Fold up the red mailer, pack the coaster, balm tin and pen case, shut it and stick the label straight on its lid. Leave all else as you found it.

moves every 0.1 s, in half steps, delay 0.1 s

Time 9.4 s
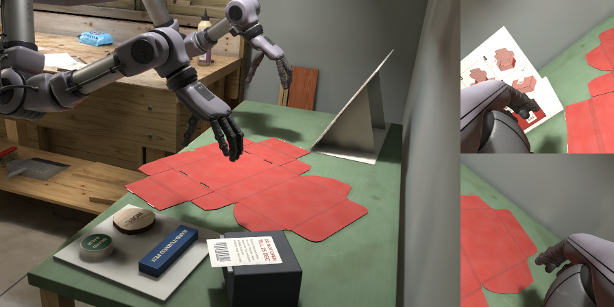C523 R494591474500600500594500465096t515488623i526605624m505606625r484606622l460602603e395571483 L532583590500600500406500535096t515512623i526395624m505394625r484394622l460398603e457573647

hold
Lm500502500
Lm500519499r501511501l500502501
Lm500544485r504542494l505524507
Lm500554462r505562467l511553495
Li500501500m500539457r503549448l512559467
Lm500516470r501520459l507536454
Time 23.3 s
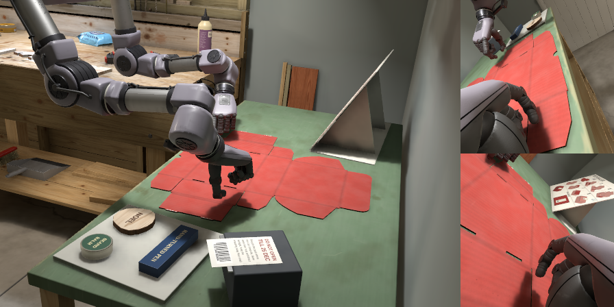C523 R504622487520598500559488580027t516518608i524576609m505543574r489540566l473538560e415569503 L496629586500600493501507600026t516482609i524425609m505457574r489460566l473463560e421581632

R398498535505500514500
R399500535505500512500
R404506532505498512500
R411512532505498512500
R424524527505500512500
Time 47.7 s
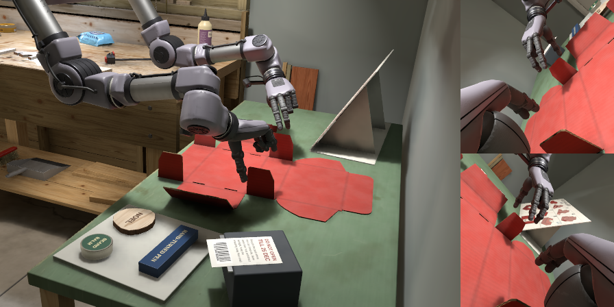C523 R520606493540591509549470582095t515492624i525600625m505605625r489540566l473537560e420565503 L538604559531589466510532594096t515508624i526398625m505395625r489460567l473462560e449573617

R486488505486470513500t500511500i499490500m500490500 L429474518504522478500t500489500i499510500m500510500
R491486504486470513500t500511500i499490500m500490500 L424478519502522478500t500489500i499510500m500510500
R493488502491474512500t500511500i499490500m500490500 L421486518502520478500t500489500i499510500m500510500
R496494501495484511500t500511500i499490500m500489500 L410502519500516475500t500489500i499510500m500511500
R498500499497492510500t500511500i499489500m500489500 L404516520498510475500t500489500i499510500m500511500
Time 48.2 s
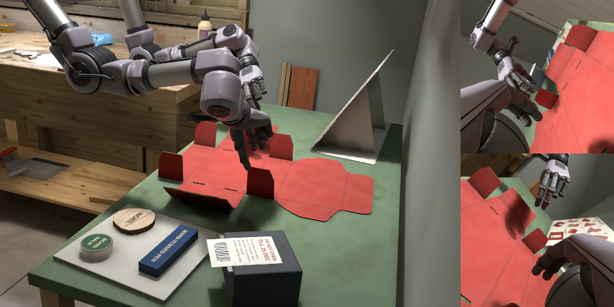C523 R517603494528596508529483594060t515511624i524584626m505588625r489540566l473537560e429558502 L518598563543582462533525591060t515489624i524416625m505412625r489460567l473462560e429580624

R502502501499496510500t500510500i499490500m500489500 L394528524497508474500t500490500i499511500m500511500
R504502499502500509500t500502500i500495500m500489500 L397530522497508474500t500498500i500505500m500511500
R507502498504500507500t500502500i500497500m500495500 L397530522497508472500t500498500i500505500m500505500
R505508497502500507500t500504500i500497500m500495500 L406530518497506474500t500496500i500504500m500505500
R507518498501500504500t500508500i499494500m500494500 L443532512496504482500t500492500i499505500m500505500
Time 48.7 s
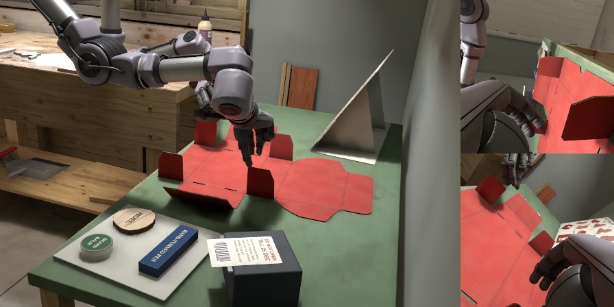C523 R517603494520597510528484595038t515520624i523573626m505573626r489540566l473537560e433554501 L494604569558569457544518588039t515480624i523426626m505427625r489460567l473462560e402581630

R509530498501500502500t500509500i499494500 L479534503497504489500t500491500i499506500m500505500
R507542498t500504500i499494500m500494500 L512534495t500496500i499506500m500505500
R507544498i500498500m500498500 L528530489t500497500i500505500m500505500
R504530499t501508498i500494499m500495499r500500499l500500499 L522520494500500500500t500497499i500502499m500502499r500500499
Rt500501500i500498500m500498500r500500501 L509506498t501486496i499507498m500506498r500500497l500500498
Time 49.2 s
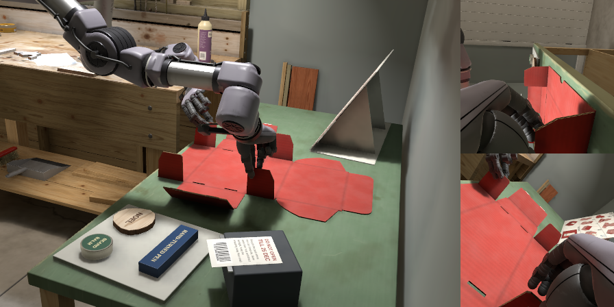C523 R518613494517598511528484595022t515528624i522565626m505566626r489540566l473538560e438547499 L490613569563562454548516586021t515471624i522436626m505435625r489460566l473462560e397581632

Rt500503499i500497499m500497499r500500501 Lt500501500i500501500m500500501r500500499l500500499
Rt501510497i500494498m500494498r500500498l500500498 Lt501495499i500503500m500503500r500500499l500500499
Rt500501500i500497500m500497500r500500499l500500501 Lt500506502i500498501m500499501r500500502l500500501
Rt499500502i500498501m500497501r500500501l500500501 Lt500500501i500502500m500503500
Rt499498502i500499501m500497501 Lt499499501i500503500m500504500r500500501
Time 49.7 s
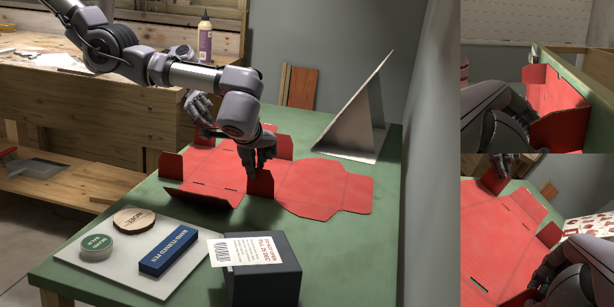C523 R519613493518598511528484595007t516537622i521558624m505559624r489540565l473537558e438547499 L490614569563562454548516586012t516465623i522439625m505438625r489460565l473462559e397581632

Rt500502501i500496500m500496500r500500501 Lt500496500i500504500m500505500
Rt500505500i500495500m500495500 Lt500496500i500504500m500505500
Rt500505500i500495500m500495500 Lt500496500i500504500m500505500
Rt500505500i500495500m500495500 Lt500496500i500504500m500505500
Rt500506498i500497499m500498499 Lt500496500i500504500m500505500
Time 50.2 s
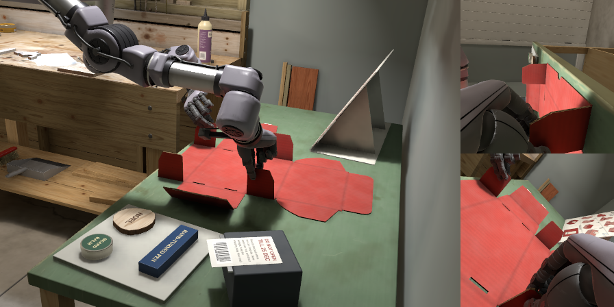C523 R519613493518598511528484595001t515538625i521554626m505554625r489540566l473538559e438547499 L490614569563562454548516586004t515463624i521444625m505444625r489460566l473462560e397581632

Rt502520492i499491496m500492495r500500497l500500498 Lt500498499m500501499
Rt504533483i499485492m500486491 Lt502484494i499507497m500507496r500500498l500500498
Rt505535481i499482491m500484490r500500497l500500497 Lt504471485i499513493m500513492r500500497
Rt506535481i498481491m500483490r500500497 Lt505465481i499517491m500516490r500500497l500500497
Rt506534481r500500497l500500498 Lt505467482r500500497
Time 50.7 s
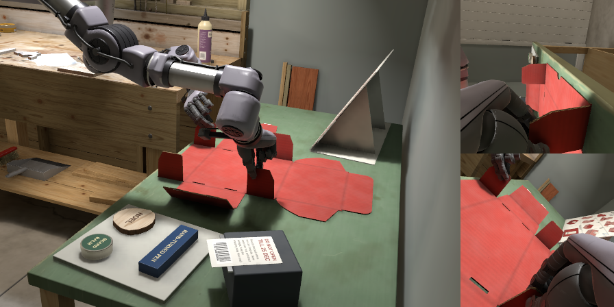C523 R519613493518598511528484595000t514541624i521553625m505553625r489540563l473538557e438547499 L490614569563562454548516586000t515459623i521446625m505447625r489460564l473462558e397581632

Rr500500497l500500498 Li499518491m500516490r500500497l500500498
Rr500500497l500500498 Lr500500497l500500498
Lr500500497l500500498
R500502500499502498500r500501497l500501498 L502500499501500502500
R496504501495502486500 L504500499507500514500r500499497l500499498
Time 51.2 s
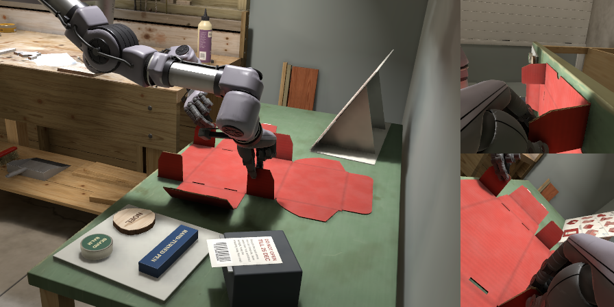C523 R519613493518598511528484595000t514541624i521553625m505553625r489540558l473538554e438548499 L490614569563563454548516586000t515459623i521446625m505447624r489460559l473462554e397581631

R491506504491500473500 L509500498509500527500
R486508505488500466500m500482489r500501499l500501498 L511500497510500534500
R484510506488500466500 L512502495511500536500m500516491r500499499l500499498
R480512505489500464500 L514504493513500537500
R476514506489500464500 L519506493513500537500
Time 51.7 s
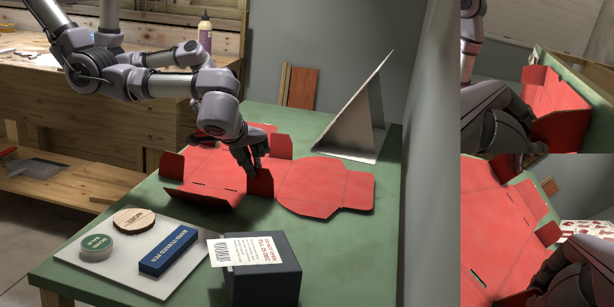C523 R517613494542591502525486596000t514541624i521553625m505553625r488542556l472539551e421565505 L493613568545580459544520588000t514459623i521446625m505448624r488458556l473461552e408582626

R471514507488500466500 L520508493512500539500
R471514509490500468500 L520510493512500539500
R466516510491498471500 L525510490512500539500
R464518509492498477500 L527512491513500537500
R462520511495500486500t508533482i498480490r500501500l500501500 L529516491512500532500
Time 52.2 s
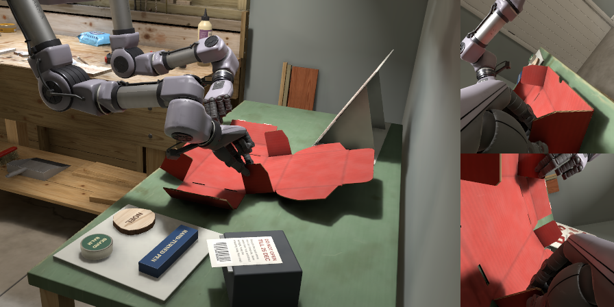C523 R512613496567574494521488597000t514542623i521553625m505553625r488542556l472539551e404575510 L498613566516594469537524590000t514458623i521446625m505447624r488458556l472461551e427580621

R460524512498500493500 L530520489510500523500
R460528510501500502500 L527524491
R462534511503500511500 L525530492500498500500
R466540512505500514500 L522534494498498493500
R466546512505498514500 L520536495497500489500t505470484i498520491m500518489r500499500l500499500
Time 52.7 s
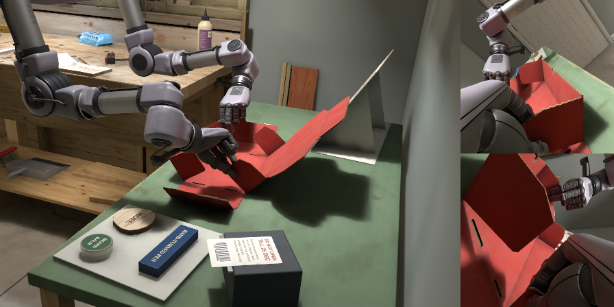C523 R505617498569572494521489597000t513541623i521553625m505553624r488543556l472540551e396578512 L506617563504596473533524591000t515457623i521446625m505446625r488458556l472461551e438577617

R471550509 L516538494495500486500
R480546507 L513536497495500486500
R489536511501500502500 L509526498
R496524515502498499500t510533482 Lt503478490i499516493m500515491
R499516512502498499500 L500502500t501493497i500506498m500505497
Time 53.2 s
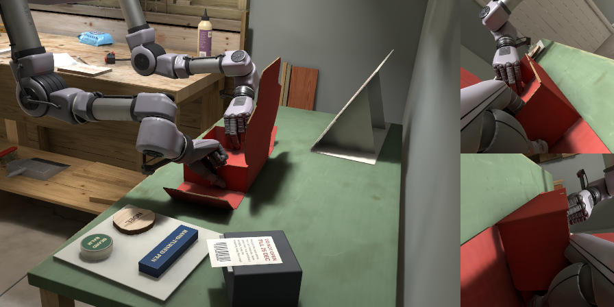C523 R500624501568573495520488597000t513541624i521553625m505553624r488543556l472540551e394579513 L510624562511595470536524590000t515456622i521445625m505446626r488457556l472460551e439577617

L498494501t500501500i500500499m500500499
L498490501i500499500m500499500
L498488501t500500499
Rt510534482m500484491 L495486503501500498500t500500499i500499500m500499500
L495480503t500502500i500498500m500497500
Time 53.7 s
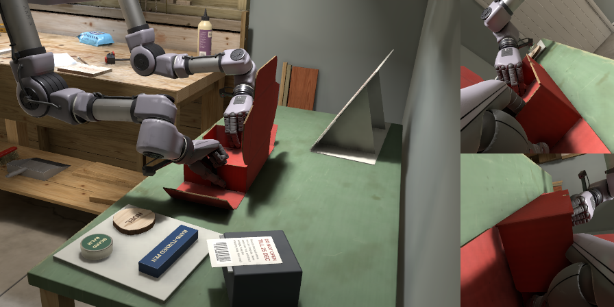C523 R500624501568573496519487597000t514541624i521553625m505552624r488543556l472540551e394579513 L510621562513595470536524590001t515459623i521443626m505444627r488457556l472460551e438577617

L493458502503500503500t500508501i501494500m500493499r500501503l500501502
L491436504505498505500t500511502i501493500m500492499r500501505l500501504
L492428506506496508500t500508501m500495499r500501505l500501504
L494438509506494510500t500504501i500498500r500501505l500501505
L502454515501486513500r500501505l500501504
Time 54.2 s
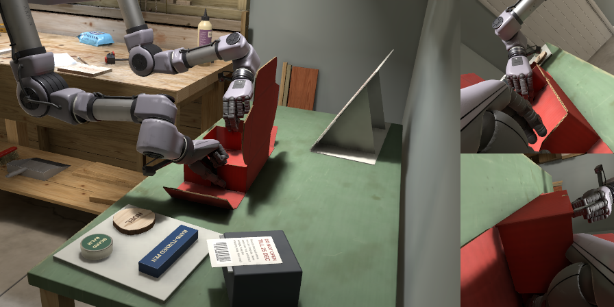C523 R500624501568573496519487597000t514541624i521553625m505552624r488543556l472540551e394579514 L508607563510596474533521592019t515469624i522435625m505436625r488458561l473461555e438577616

L510474525498478516500r500501504l500501503
L515488531495474519500l500501502
L516492531495472519500
Rt511534481i498479489 L518494534495470519500
L518494534493468519500t500501500
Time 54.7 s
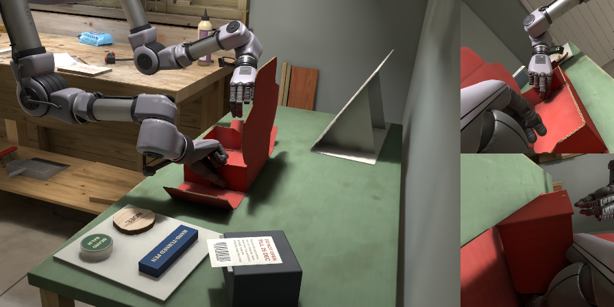C523 R500624501568573496519487597000t514541624i521553625m505552624r488543556l472540551e394579514 L511601569502596473512526596020t515470624i522435625m505436625r489460566l473463559e440577625

L518496534493468517500
L517496536495470517500
L517500536495470517500
L519508538495468517500
L520514541495468517500
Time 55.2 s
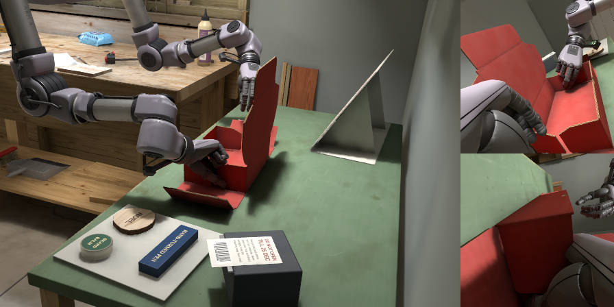C523 R501624501568573496519487597000t515541624i521553625m505552624r488543556l472540551e394579513 L516600578494594468479530593020t515471624i522435625m505436625r489460566l473463559e440577638

L524518544497468518500
L523520545497468518500
L524520544498470516500
L524518544498470516500
L524518544497468518500
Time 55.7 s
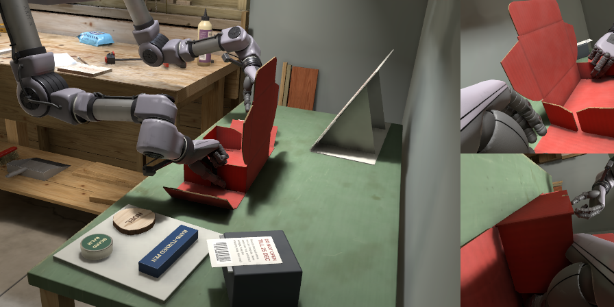C523 R501624501568573496519487597000t515541624i521553625m505552624r488543556l472540551e394579513 L522604589488592462448527581021t515471624i522435625m505436625r489460566l473463559e439575649

L522520543497468518500
L520518541498470516500
L512512526500482508500
L504504509
hold
